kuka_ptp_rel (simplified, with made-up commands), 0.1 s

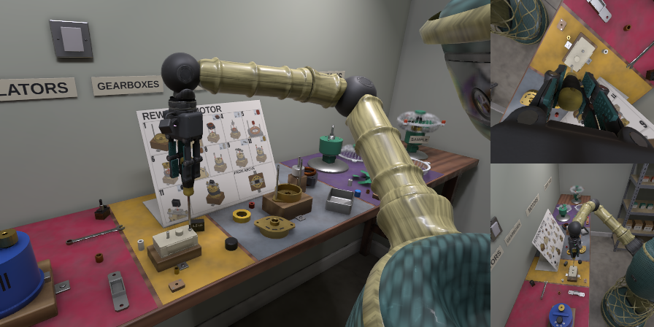R joints 137 52 66 109 -58 -94 -31, 629 -249 240, 0 3 -100, 99 -11 -1, 31. Torso joints 554. Camera 175 270 518, 45 -82 -35, -87 -49 2

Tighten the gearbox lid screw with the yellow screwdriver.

PTP_REL {A1 1.24, A2 -0.17, A3 -1.56, A4 0.18, A5 -0.03, A6 1.08, A7 11.41}
GRIP(22.4)
